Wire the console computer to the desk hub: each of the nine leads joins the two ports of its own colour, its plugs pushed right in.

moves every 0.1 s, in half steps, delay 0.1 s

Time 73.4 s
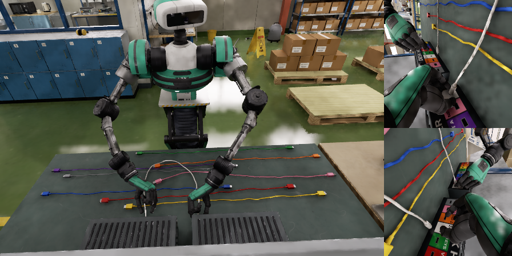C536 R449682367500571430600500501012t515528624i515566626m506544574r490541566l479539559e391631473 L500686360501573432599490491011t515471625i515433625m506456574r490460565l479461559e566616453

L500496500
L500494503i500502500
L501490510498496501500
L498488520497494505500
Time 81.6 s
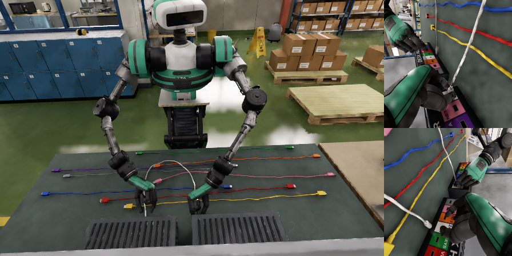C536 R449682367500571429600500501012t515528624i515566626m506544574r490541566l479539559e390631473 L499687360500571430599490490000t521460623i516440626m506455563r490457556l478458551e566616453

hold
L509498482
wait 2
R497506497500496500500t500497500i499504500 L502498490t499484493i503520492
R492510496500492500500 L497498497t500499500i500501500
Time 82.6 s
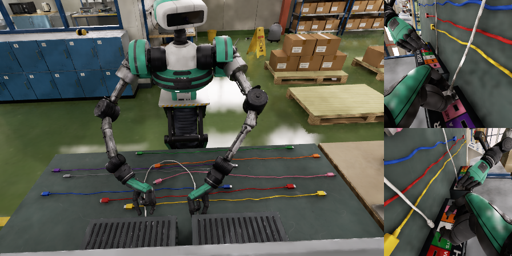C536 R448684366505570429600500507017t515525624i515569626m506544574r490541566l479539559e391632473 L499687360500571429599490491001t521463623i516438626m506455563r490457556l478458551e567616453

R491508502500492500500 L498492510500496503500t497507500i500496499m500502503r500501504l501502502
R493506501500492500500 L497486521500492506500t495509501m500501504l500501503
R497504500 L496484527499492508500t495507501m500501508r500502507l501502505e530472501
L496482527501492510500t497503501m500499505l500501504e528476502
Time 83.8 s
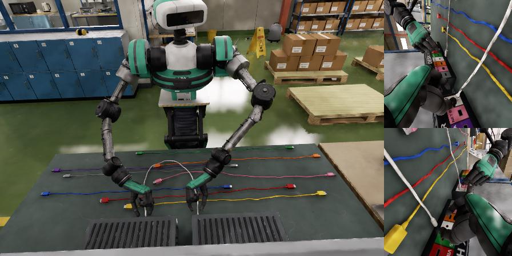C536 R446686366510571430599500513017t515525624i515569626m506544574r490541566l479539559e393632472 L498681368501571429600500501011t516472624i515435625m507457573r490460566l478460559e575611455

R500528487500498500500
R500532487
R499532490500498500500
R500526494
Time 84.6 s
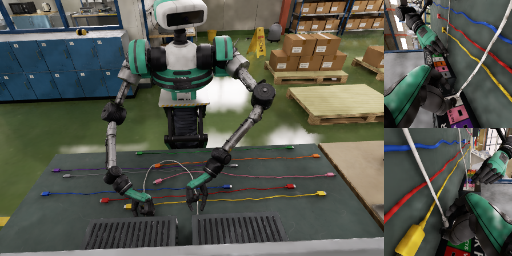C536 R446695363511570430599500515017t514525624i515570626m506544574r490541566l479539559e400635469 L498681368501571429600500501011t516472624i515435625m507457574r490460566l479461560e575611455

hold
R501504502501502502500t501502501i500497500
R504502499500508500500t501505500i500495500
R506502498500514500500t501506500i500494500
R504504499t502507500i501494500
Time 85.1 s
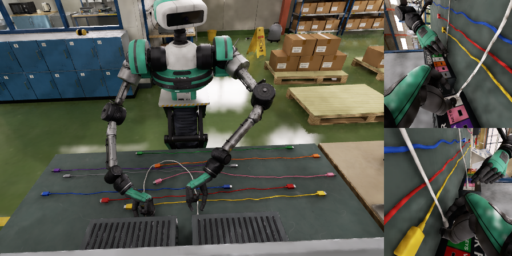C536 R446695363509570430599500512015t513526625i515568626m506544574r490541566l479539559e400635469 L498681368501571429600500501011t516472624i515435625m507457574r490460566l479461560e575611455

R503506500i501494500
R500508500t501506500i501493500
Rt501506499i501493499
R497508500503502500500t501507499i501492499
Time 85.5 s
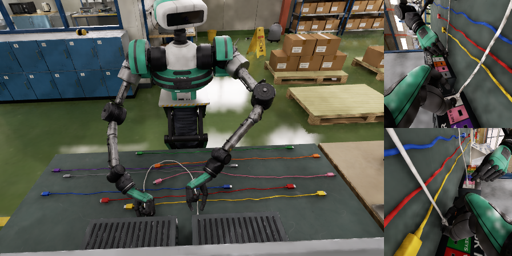C536 R447695363506570429600500508004t514533625i515562626m506544574r490541566l479539559e400635470 L498681368501570429600500501011t516472624i515435625m507457574r490460566l479461560e575611455

Rt501506500i501491499
Rt501500500i501495499
Rt501506498i502490497m500500499r500500499l500500499
Rt502512495i503484494m500500497r500500497l500500497
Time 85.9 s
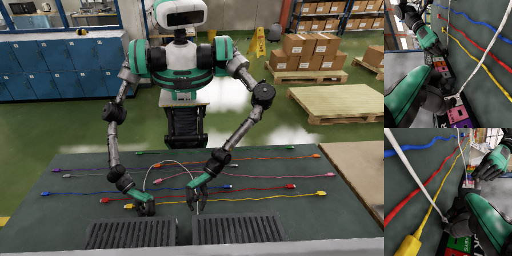C536 R447695363506570429600499508001t514536625i515561627m506544574r490541566l479539559e400635470 L498681368501570429600500501011t516472624i515435625m507457574r490460566l479461560e575611455

Rt502516493i503481492l501500497
Rt502515494m500500497r500500497
Rt502516495i504481493m500500497r500500497l501501498
R494504502t502515495m500500497l501500498
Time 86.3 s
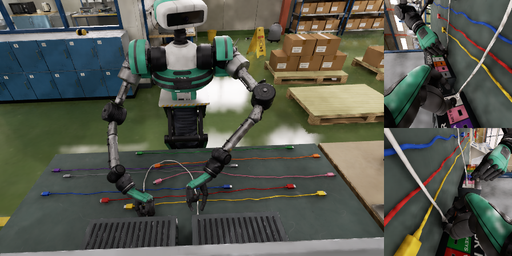C536 R447695363506570429600499508000t515538624i516559626m507544571r490540563l479539556e400635470 L498681368501571429600500501011t516472624i515435625m507457574r490460566l479461560e575611455

R495488509t502514496i503482494m500500497r500500497l500500498
R498468520m500500497l500500498e460486515
R506448532500506503500t501511496i500485495m500500497r500501497l500500498
R512446542500510503500t501508498i501491497m500500497l500501498
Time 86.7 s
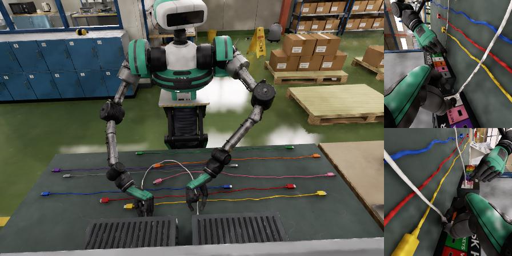C536 R447690365505571430600500507000t515537624i516558626m507544567r490540559l479540553e392633473 L498682368501571429600500500011t516472624i515435625m507457574r490460566l479461560e575611455

R515472521500508500500t501506498i501493498
R511500491500506497500t501507498r500501499l500501500
R507508484r500501500
R501504492m500500501
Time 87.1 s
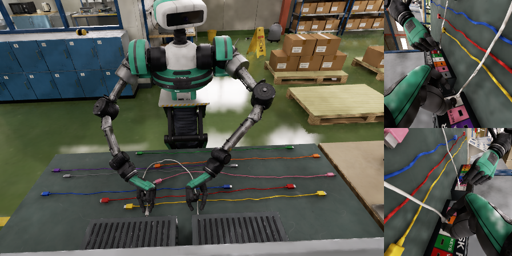C536 R449686369501571429600500501000t515536625i516558626m507544565r490541557l478541552e390632474 L498681368501570429600500501011t516472624i515435625m507457574r490460566l479461560e575611455

Rr500500501
hold
hold
hold
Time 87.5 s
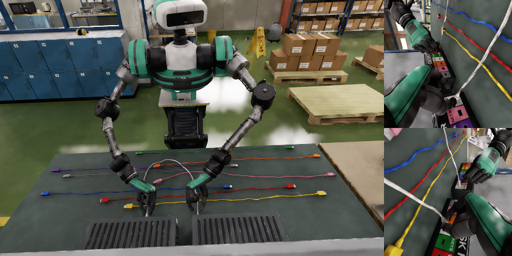C536 R449686368501571429600499501000t515536625i516558626m507544565r490542558l478541553e391632474 L498681368501571429600500501011t516472624i515435625m507457574r490460566l479461560e575611455

hold
R502500499
R499500493504500502500t502510497i502490497
R500500487508498501500t502511497m500501499r500501499
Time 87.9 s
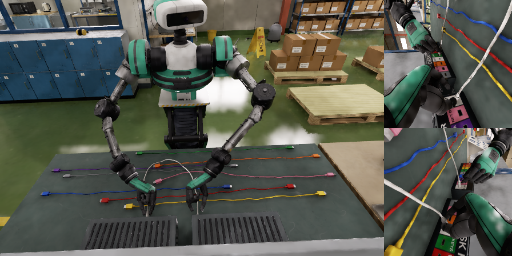C536 R449686367501571430600500501000t515536625i516558626m507544565r490542558l478541553e391632473 L498682368501571429600500501011t516472624i515435625m507457574r490460566l479461560e575611455

R500498484508498501500m500501498l500501499
R500498484507498499500i501489496r499501498
R500500487
R499498490
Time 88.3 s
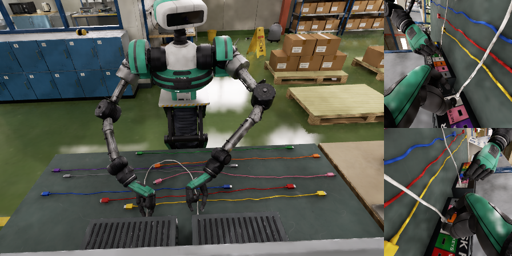C536 R449687364502575434600499502000t515537625i516558626m507545564r490543557l478542552e394631470 L498682368501571429600500501011t516472624i515435625m507457574r490460566l479461560e575611455

R502500493
R501500492
R499500490
R498498491
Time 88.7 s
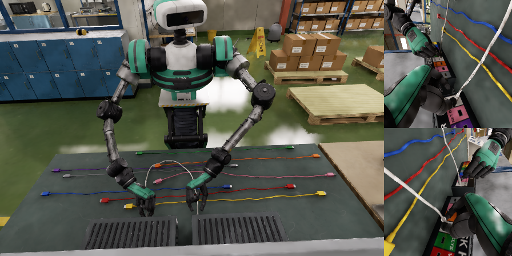C536 R449687362502575434600499502000t515537625i516558626m507545564r489543556l478542551e396631468 L498681368501571429600500501011t516472624i515435625m507457574r490460566l479461560e575611455

R499498493
R498498491t500512496m500500499l500500499
Rt500514495i502487496
R499498493t500516494i503486495
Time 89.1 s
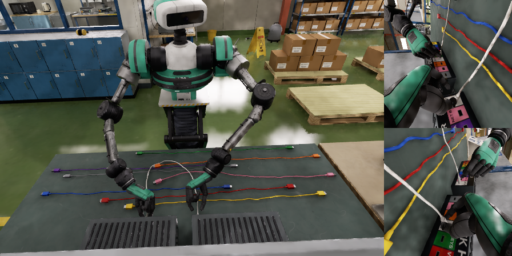C536 R449686361502575434600499502000t517537625i516558626m507545563r489543556l478542551e397631467 L498681368501571429600500501011t516472624i515435625m507457574r490460566l479461560e575611455

R499500493t500517494i503483494
R498502494t499518493i503481493
Rt499520492i503479491
R498502494
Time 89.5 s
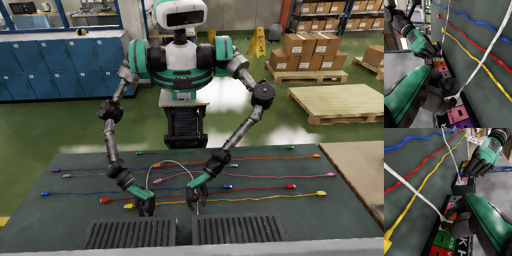C536 R449687361502575434600499503000t517538624i516558626m507545563r489543556l478542551e397631467 L498681368501571429600500501011t516472624i515435625m507457574r490460566l479461560e575611455

R499500493
hold
hold
hold
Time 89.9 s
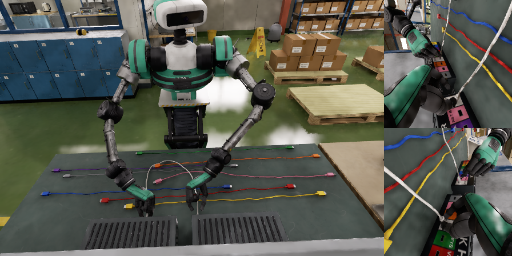C536 R449687361502575434600499502000t517538624i519557626m507545563r489543556l478542551e397631466 L498681368501570429600500501011t516472624i515435625m507457574r490460566l479461560e575611455

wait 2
R502498496t500518492i501481492
R503498495
hold
R502498493t499518494i500482493
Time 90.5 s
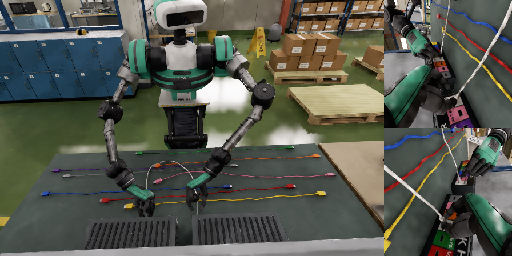C536 R449686361502575434600499502000t517537624i519557626m507545563r489543556l478542551e397631466 L498681368501571429600500501011t516472624i515435625m507457574r490460566l479461560e575611455

hold
R499498493
R498502494t501513495
Ri502486494
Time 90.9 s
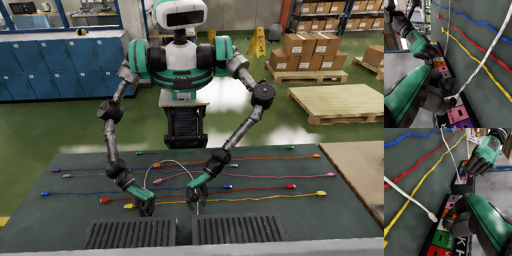C536 R449686360502575434600499502000t516543623i517552625m507545563r489543556l478542551e398631466 L498681368501571429600500501011t516472624i515435625m507457574r490460566l479461560e575611455

R500500500t500497501i500501501m499499512r501497510l501497509
Rt499500502i500498501
R501498502t499501501r500499508
Ri501496499m500500502
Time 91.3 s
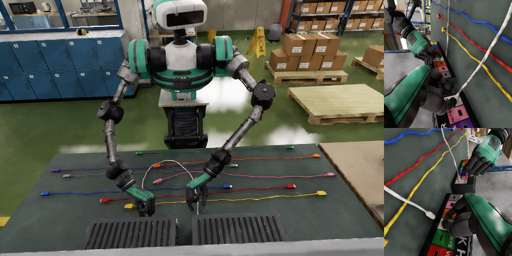C536 R449686360502575434600499502000t515541625i516554626m506544573r490540565l478539559e398631466 L498681368501571429600500501011t516472624i515435625m507457574r490460566l479461560e575611455

Rt501511496i502488496m500500498r500501498l501501499
Rt500505498i501494498m500500497r500500497l501500497
Rt500504499i500499500m500500497r500500497l501500497
Rm500500499r500500499l500500499
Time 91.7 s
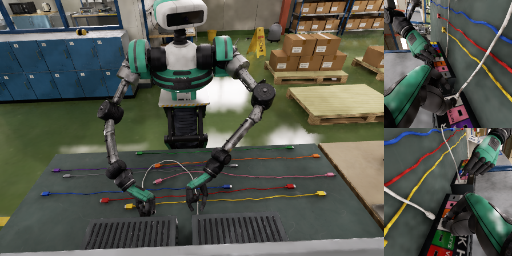C536 R449686360502575434600499502000t515540625i517550625m506544572r490541564l479539558e398631466 L498682368501571429600500501011t516472624i515435625m507457574r490460566l479461560e575611455

Rm500500501r500500501l500500501
Rt500507498i501496499m500500501r500500501
Rm500500499r500500499l500501500
Rl500501499
Rt501505498m500500498
Rl500500499
Rr500501499
Rt500506498m500500499
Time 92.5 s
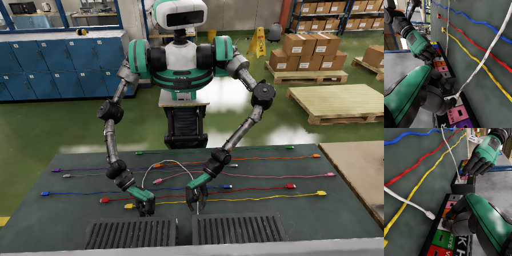C536 R449686360502575434600499502000t515541625i517552626m506544570r490541562l478540556e398631466 L498682368501571429600500501011t516472624i515435625m507457574r490460566l479461560e575611455

Rt500505498l501500499
R499500508497494500500t500501499i500501500m501500500l501500500
R496500517497488500500t500491500i499510501m500500503r500500502l500500502
R495500522497484500500t500484500i498518501m500500505l500499503
R494498524494482500500t500485500i498518500
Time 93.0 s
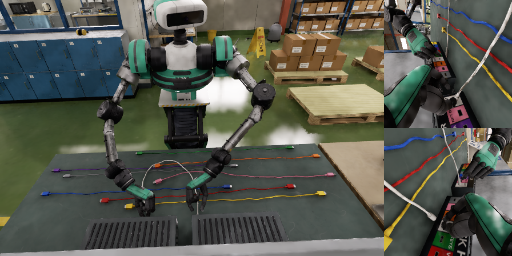C536 R449686362506574433600500508000t515536624i517554626m506544571r490541563l479540557e397631467 L498682368501571429600500501011t516472624i515435625m507457574r490460566l479461560e575611455

R494500524494480500500m500500502r500500502
R494500524496480498500l500500501
R495500522496482498500t500499500
R495500519497486500500r500499501
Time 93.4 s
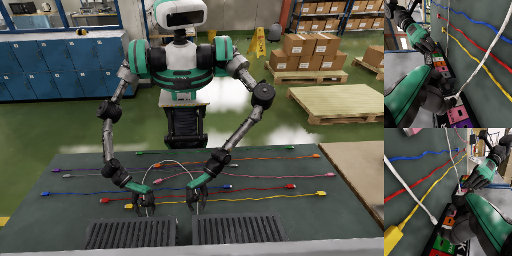C536 R448686367516572432598499522018t515524624i515570626m506544574r490541565l478539559e395632470 L498682368501571429600500501011t516472624i515435625m507457574r490460566l479461560e575611455

R497500513497492500500t500501500
hold
hold
hold
R502514490501504502500
